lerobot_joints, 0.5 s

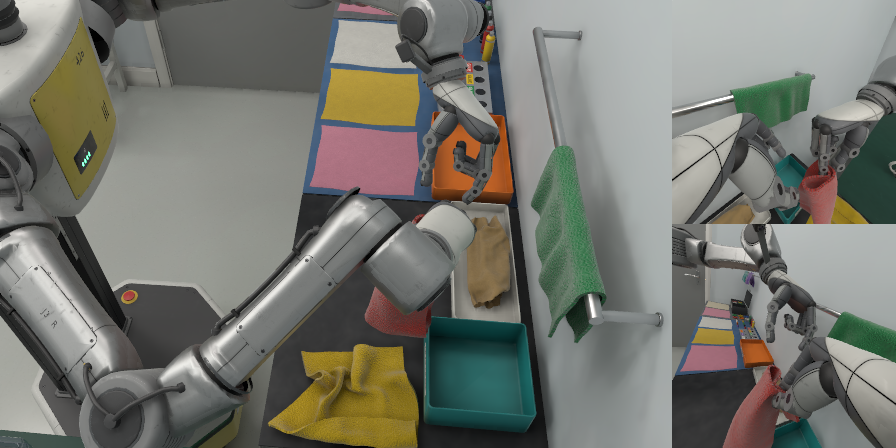R joints 56 56 -24 95 100 -74 -1, 688 -214 337, -13 36 -93, 64 74 20, 0, tips 17 40 135, 18 56 136, 7 49 68, -11 47 60. L joints 90 30 -65 58 -74 52 -153, 722 -137 384, -25 -51 -82, -90 44 0, 30, tips 13 -19 134, 16 -83 135, 7 -47 80, -11 -43 71. Torso joints 701. Base. Camera 608 -766 1036, -5 64 -77, 100 7 0
{"right_j1.pos": 56.1, "right_j2.pos": 55.6, "right_j3.pos": -24.5, "right_j4.pos": 95.0, "right_j5.pos": 100.1, "right_j6.pos": -73.7, "right_j7.pos": -1.5, "right_grip.pos": 0, "right_thumb_x.pos": 16.6, "right_thumb_y.pos": 39.5, "right_thumb_z.pos": 135.4, "right_index_x.pos": 17.8, "right_index_y.pos": 56.2, "right_index_z.pos": 135.8, "right_middle_x.pos": 6.9, "right_middle_y.pos": 48.5, "right_middle_z.pos": 67.7, "right_ring_x.pos": -10.7, "right_ring_y.pos": 46.7, "right_ring_z.pos": 60.3, "left_j1.pos": 89.9, "left_j2.pos": 29.8, "left_j3.pos": -65.4, "left_j4.pos": 57.7, "left_j5.pos": -74.2, "left_j6.pos": 51.9, "left_j7.pos": -153.1, "left_grip.pos": 29, "left_thumb_x.pos": 13.3, "left_thumb_y.pos": -18.6, "left_thumb_z.pos": 134.4, "left_index_x.pos": 16.2, "left_index_y.pos": -83.3, "left_index_z.pos": 135.4, "left_middle_x.pos": 6.9, "left_middle_y.pos": -46.9, "left_middle_z.pos": 79.8, "left_ring_x.pos": -10.8, "left_ring_y.pos": -43.5, "left_ring_z.pos": 71.4, "t1.pos": 701.0, "forward.pos": 0.0, "left.pos": 0.0, "turn_left.pos": 0.0}

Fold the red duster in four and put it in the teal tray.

{"right_j1.pos": 56.1, "right_j2.pos": 55.6, "right_j3.pos": -24.5, "right_j4.pos": 95.0, "right_j5.pos": 100.2, "right_j6.pos": -73.7, "right_j7.pos": -1.5, "right_grip.pos": 0, "right_thumb_x.pos": 19.6, "right_thumb_y.pos": 65.2, "right_thumb_z.pos": 125.5, "right_index_x.pos": 22.2, "right_index_y.pos": 32.1, "right_index_z.pos": 125.4, "right_middle_x.pos": 6.9, "right_middle_y.pos": 48.3, "right_middle_z.pos": 68.3, "right_ring_x.pos": -10.7, "right_ring_y.pos": 46.0, "right_ring_z.pos": 60.7, "left_j1.pos": 88.5, "left_j2.pos": 29.4, "left_j3.pos": -67.0, "left_j4.pos": 61.4, "left_j5.pos": -76.8, "left_j6.pos": 48.7, "left_j7.pos": -149.4, "left_grip.pos": 28, "left_thumb_x.pos": 13.3, "left_thumb_y.pos": -19.7, "left_thumb_z.pos": 134.4, "left_index_x.pos": 16.2, "left_index_y.pos": -82.5, "left_index_z.pos": 135.3, "left_middle_x.pos": 6.9, "left_middle_y.pos": -46.9, "left_middle_z.pos": 80.7, "left_ring_x.pos": -10.8, "left_ring_y.pos": -43.5, "left_ring_z.pos": 71.3, "t1.pos": 701.0, "forward.pos": 0.0, "left.pos": -0.1, "turn_left.pos": 0.0}
